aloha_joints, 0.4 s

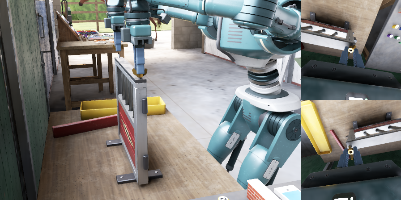R joints 102 33 -86 84 99 -102 54, 509 -159 387, -1 -1 -100, 1 100 -1, 17. L joints 103 40 -90 85 100 -99 45, 513 216 377, -1 0 -100, 1 100 0, 17. Torso joints 405. Base. Camera 705 1036 552, -25 -92 -30, -96 27 -1
[1.802, 0.700, -1.578, 1.491, 1.741, -1.733, 0.791, 0.15, 1.774, 0.571, -1.503, 1.474, 1.725, -1.774, 0.934, 0.15, 0.405, 0.000, 0.000, 0.000]

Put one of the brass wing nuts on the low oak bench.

[1.823, 0.693, -1.568, 1.478, 1.746, -1.754, 0.787, 0.00, 1.778, 0.571, -1.499, 1.475, 1.727, -1.779, 0.936, 0.00, 0.406, 0.000, 0.000, 0.000]
